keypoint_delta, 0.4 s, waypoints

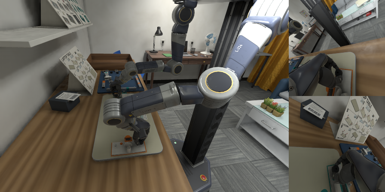R -170 465 784, 0 100 -1, -88 0 48, 11, tips 14 29 124, 16 64 126, 7 45 63, -10 43 56, -22 42 51. L 10 464 400, 0 100 0, -70 0 -71, 10, tips 16 -30 124, 16 -65 125, 6 -45 63, -10 -42 56, -22 -42 51. Base. Camera 1298, 3 51 86, 100 -5 0

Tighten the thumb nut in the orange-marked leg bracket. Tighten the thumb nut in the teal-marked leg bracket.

R500501498508499497496500504t500496500i500506500m500500500r500499500l501499500 L501502499495500494505500504t499505500i500496500m500500500r500500501l500500500 B500500500
